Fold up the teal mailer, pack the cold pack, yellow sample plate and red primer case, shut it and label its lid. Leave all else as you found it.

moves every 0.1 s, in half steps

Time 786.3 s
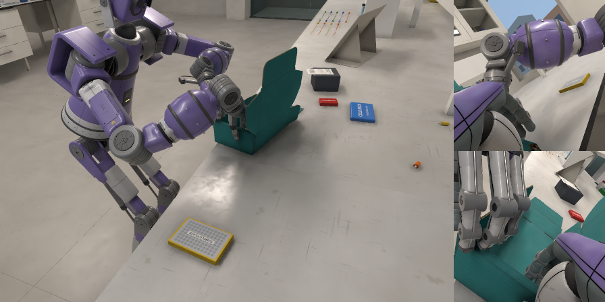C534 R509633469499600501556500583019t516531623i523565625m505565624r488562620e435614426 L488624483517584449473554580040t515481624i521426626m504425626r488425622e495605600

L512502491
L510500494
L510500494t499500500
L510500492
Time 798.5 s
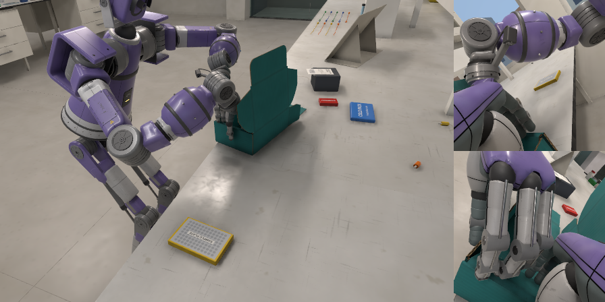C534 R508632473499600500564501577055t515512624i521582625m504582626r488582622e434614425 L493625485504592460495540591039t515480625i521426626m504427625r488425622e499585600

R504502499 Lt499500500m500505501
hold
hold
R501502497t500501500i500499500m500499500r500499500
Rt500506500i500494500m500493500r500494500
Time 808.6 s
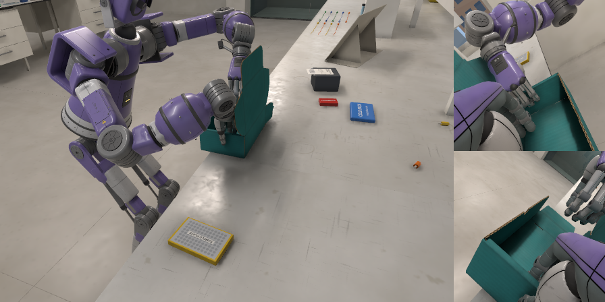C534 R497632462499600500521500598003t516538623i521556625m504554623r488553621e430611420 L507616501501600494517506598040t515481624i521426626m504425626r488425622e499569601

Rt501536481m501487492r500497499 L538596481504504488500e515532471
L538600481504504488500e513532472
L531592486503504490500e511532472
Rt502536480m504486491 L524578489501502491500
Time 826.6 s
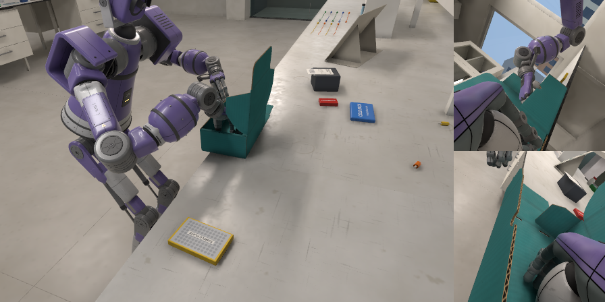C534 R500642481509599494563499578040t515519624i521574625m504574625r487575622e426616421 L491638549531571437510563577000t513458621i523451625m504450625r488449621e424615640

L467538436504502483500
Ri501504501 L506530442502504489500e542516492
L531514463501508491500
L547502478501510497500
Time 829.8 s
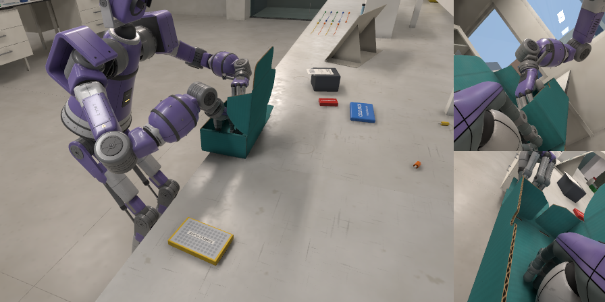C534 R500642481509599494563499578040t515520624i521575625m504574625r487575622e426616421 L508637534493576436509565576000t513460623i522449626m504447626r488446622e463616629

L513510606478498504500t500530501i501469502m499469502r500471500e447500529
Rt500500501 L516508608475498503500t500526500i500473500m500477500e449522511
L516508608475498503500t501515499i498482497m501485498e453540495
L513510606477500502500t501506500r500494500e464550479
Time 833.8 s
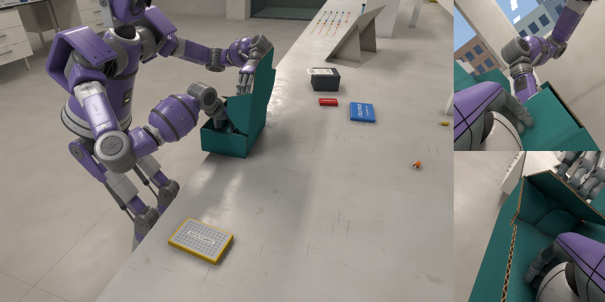C534 R500642481510599494563499578040t514519624i521574625m504574625r487575622e426616421 L515620519487594467534535587056t515488624i521416626m504418625r488418621e488613605

L499520487534500487500
L498530484534500487500
L497538486532500488500i500503499
L497542486530500489500
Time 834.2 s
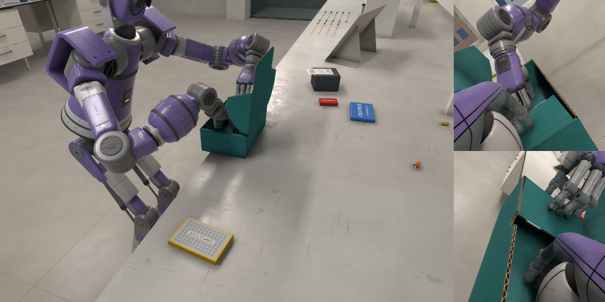C534 R500642481510599494563498578040t514519624i521574625m504574625r487575622e426617421 L514626517496600491536510593055t515488624i521419625m504419625r488418621e492609601

L495542487524500491500
Rt501500501 L489534483515500494500i500499500m500499501
Ri501503501 L484522480
L489510487
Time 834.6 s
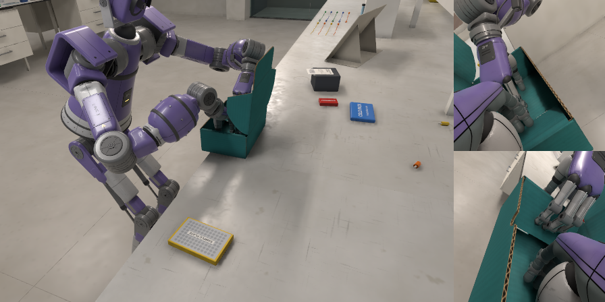C534 R500642481510599494563498578040t515519624i521575626m504574625r487575622e426617421 L511632514500600500536500593056t515488624i521418625m504417625r488417621e494610597

L498504494m500501500
Rt501499501 L501502497
Li500500501m500502500
Lt500498500i500502500m500501500r500502501
Rt502499500i501503500 L501502502t500492500i500508500m501500500r500508501
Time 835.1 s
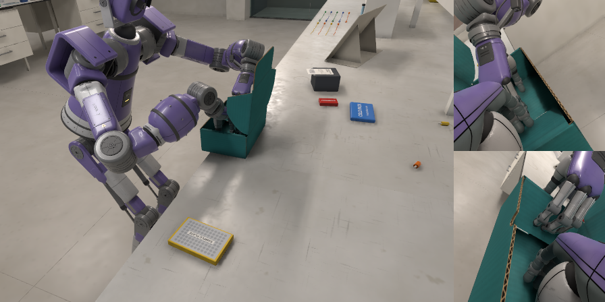C534 R500642481509599494563499578040t515520625i521575626m504574625r487575622e426616421 L511632513500600499536500593055t515488624i521419625m504417625r488418622e494610597

L500502506t500488500i500499500r500512500
L501502508t500488500i500498500r500512500
L501504508t500501500i500501500r500503500
L500504506t501497499i500506499m499503499r500499499
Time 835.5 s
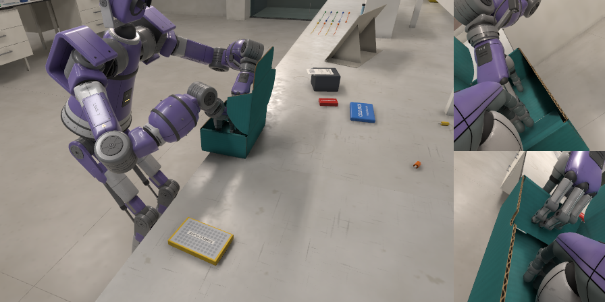C534 R500642481509599494563499578040t515519624i522575625m504574625r487575622e426616421 L510632515500600499537501593047t514480624i521419625m505417625r487425622e493610598

Ri500502501 L498502507
L498502507t501495500i500505500m500503500r501502499
L500502506t501496500i500505500m500502500r500501500
L500502506i500506500m500502500
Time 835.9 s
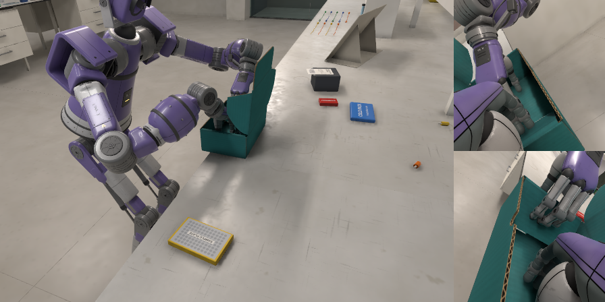C534 R500642481510599494563498578040t515519624i521574626m504574625r487575622e426616421 L510632516500600499536501593040t515476624i521422625m504421625r487425621e492610599

Lt500497499i500506499m500503500
Ri500502500 Li500506499m500503500
R502502499500500500500 L502502499
Lt500498500i500505500m500502500r500501500
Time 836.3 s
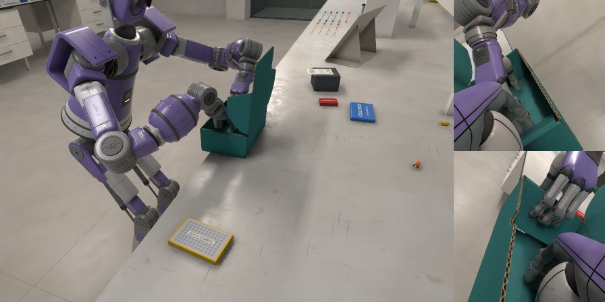C534 R500642481510599494563499578041t516519625i521576626m504574625r487575622e426616421 L510632517500600499536501593036t515475623i521424625m504423625r487425621e492610600

Li500505500
Rt499500500i500499500 Lt500497500
Ri500498500 Lt500496500m500501500
Rt499500500 Li500505500m500502500r500501500
R500506500
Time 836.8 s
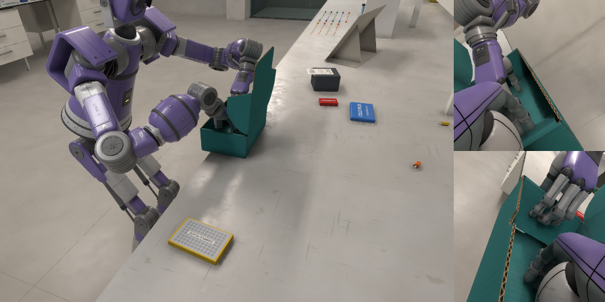C534 R500642481510599494563499578040t516519625i521575626m504574625r487575622e426616421 L510632517500600499536500593035t515475624i521425625m504424625r487426621e492610600

R502512499t499501500 Lt501495499m500503500
R502514499 Li500506499
Lt501493499r500501500
L502502499t501492498i500507499m500503499
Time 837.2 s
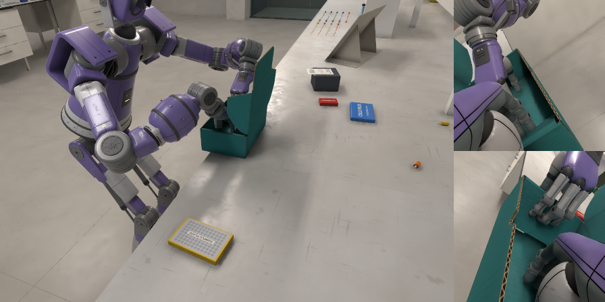C534 R500642481510599494563499578041t516518624i521574625m504574625r487575622e426616421 L510632517500600499536500593033t515474624i521426626m504425625r487427621e492610600

Rt499502500 Lt501491498
Rt498502500 Lt501490498i500507499r500501500
R501516497 Lt501489497i500507499m500502500
R501520497 Lt501487497i500508499m500502500r500502500
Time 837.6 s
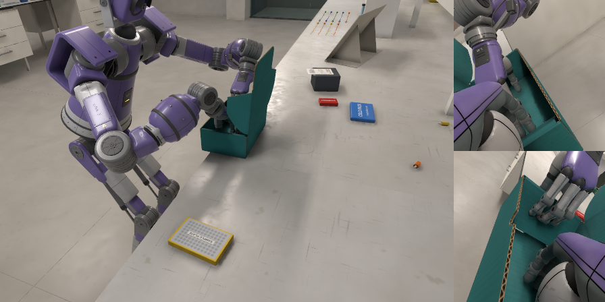C534 R500642481510599494563499578041t515518624i521574625m504574625r487575622e426616421 L510632517500600500536500593030t515473624i521428625m504427625r487428621e492610600

R501522497t498503500 Lt501486496i500508498m500503500
R501524497 L501504497t502485496i500509498m500504499r500502500
R503526497i500501500 L502504499t502484495i499509498m500504499r500502500
Rt498504500 L500502500t502483495
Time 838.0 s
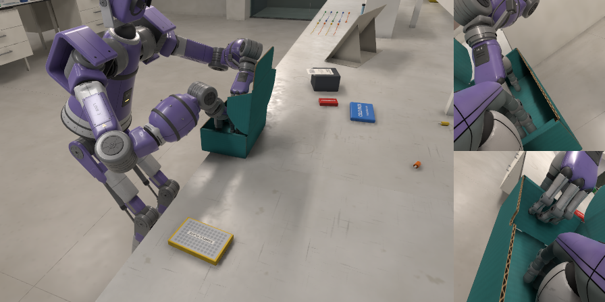C534 R500642481510599494563499578041t515518624i521573625m504574625r487575622e426617422 L510632517500600500536500593025t515471623i521432625m504430624r487430621e492610600

L499502503t503482495i499508499r500502500
L497502503t503482495i500508498m500502500r500502500
Rt498505499i500502500 L497502503t504482495i500509498m500503500r500502500
L495502504t505481494i500511497m500504500r500503500
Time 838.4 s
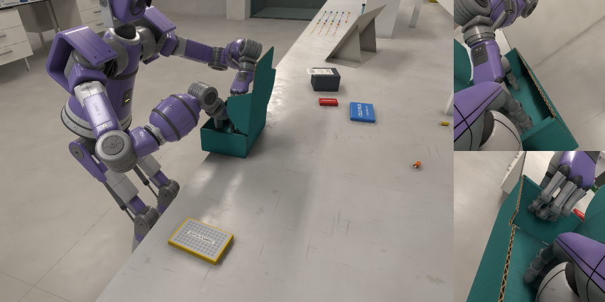C534 R500642481509599493563499578041t515517624i521573625m504574625r487575622e426616422 L510632519500600500536500593018t513466623i520434625m504433624r487432621e492610601

Rt498506500 L495502504t506481493i500511497m500504499
Rt499504500 L495500504t506481493i500512497m500504499r500503499
Rt500507499i499498500m500498499 Lt506480492i500513496m500505498r500503499
Rt500511499i499495500m500497499 Lt506479492i500515496
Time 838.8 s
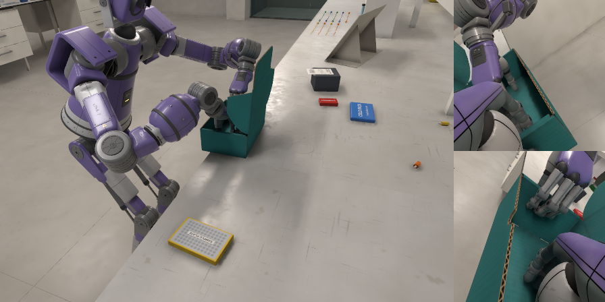C534 R500642481509599494563499578041t516518624i521574625m504574625r487575622e426617422 L509632519500600499536500593015t514464623i521434625m504434624r487435621e491610603

Rt500514498i499493499m500496499 L500502500t506478491i500516495m500506498
Lt507477490
Rm500499500 Lt507475489i499517494m501507498
Rt499510499i500499500m500501500
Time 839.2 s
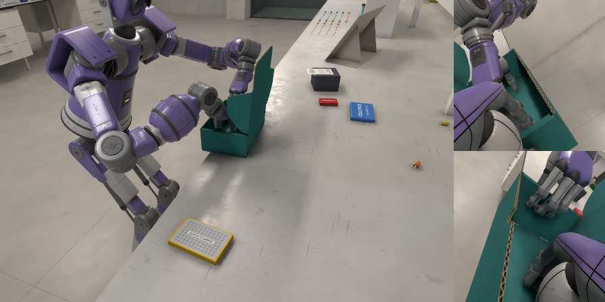C534 R500642481509599493563500578034t517520623i520568624m504570624r487575622e426616421 L509632519500600499536500593014t514464623i521435625m504435624r487436621e491610603

Rt499506500i500502501m500502501 Lt507473488i499518494
Rt499504500i501503501 L501502502493500503500t507472487i499519494m500507498r501502500
Rt499503500i501504501m500502500 L501502504482500509500t507471486i499520493m500508497
Ri500505501 L501502504473500513500
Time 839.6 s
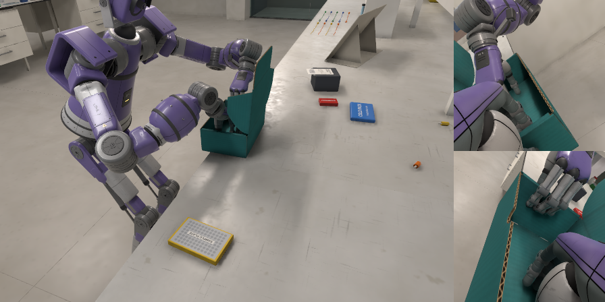C534 R500642481509599493563499578036t517519624i521567624m504573625r487575622e426616422 L509632520496599491536510593013t514463623i520436625m504435624r488436621e489611605

Rt498503500m500501500 L501502504468500512500t508470485i500521492m500509497r500504499
Rt498503500 L503500501478500509500t508469485
L501500497489500504500
R501524497t499504500 Lt508468484i499522491m500509496r500505499
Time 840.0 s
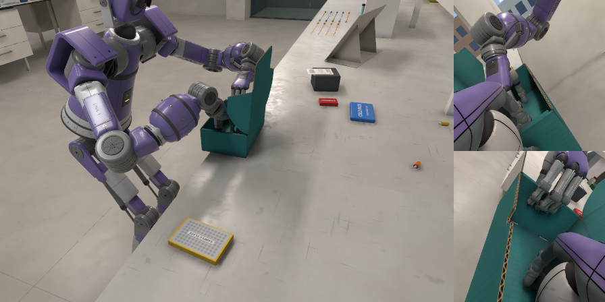C534 R500642481509599493563499578037t517518623i520568624m504573625r487575622e426616422 L509632520492597478535524591012t515463623i521436625m504436625r488436621e485614608

Lt507467483i499523491m500509496
R501526497 Lt508466482m500510496
Rt499505501
Lt508464480i499524489m501510495r500506498
L500502496506500500500
L500502494518500495500t508465481i498523490
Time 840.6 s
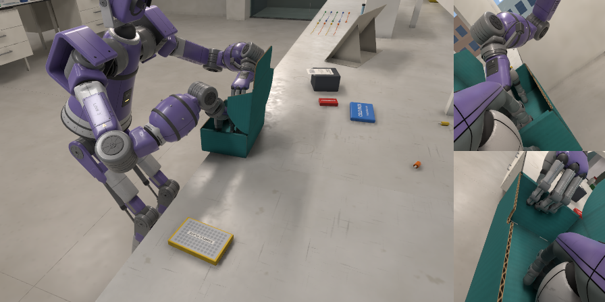C534 R500642481509599493563499578037t517519624i520570625m504573625r487575622e426616421 L509632520492598479535522591012t516463623i523437625m504436624r487437621e486614608

Rt499503500 L497504493524500491500
L498504494524500491500
Rt498502500 L498506494527498492500t508463480m500508497r501504499
Ri501503501 L500508494527498492500
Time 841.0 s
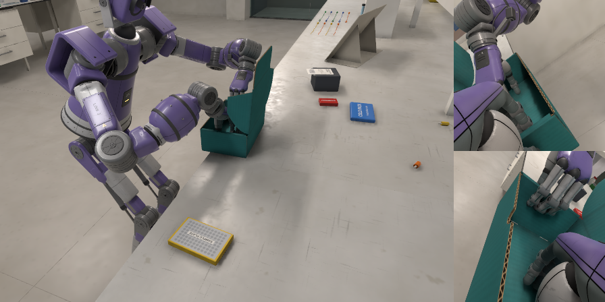C534 R500642481509599493563499578037t517519624i520570625m504573625r487575622e426616422 L509632520499600497536503593012t515464623i520438625m504437623r487438621e490611603

Rm500501500 L500508496521500492500
Rt499501500 L502508499511500496500t508462479i500520492r500502500
hold
hold
